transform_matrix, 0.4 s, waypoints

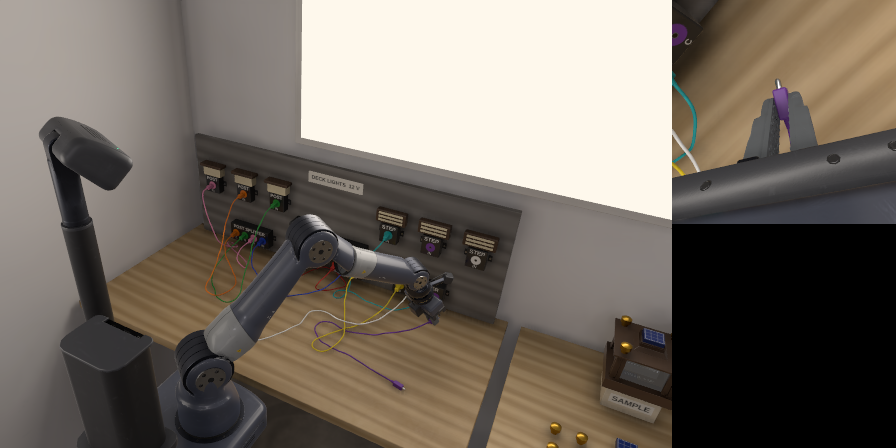R 598 -380 92, 41 -23 -88, -49 -87 0, 12. Base. Camera -566 -613 1037, 79 38 -49, 45 -89 4
matrix: 0.768 -0.488 0.415 0.598 -0.430 -0.873 -0.231 -0.380 0.475 -0.001 -0.880 0.092; gripper: 0.012
base: 0.000 0.000 0.000

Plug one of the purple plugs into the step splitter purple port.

matrix: 0.879 -0.010 0.477 0.685 -0.005 -1.000 -0.010 -0.383 0.477 0.007 -0.879 0.104; gripper: 0.000
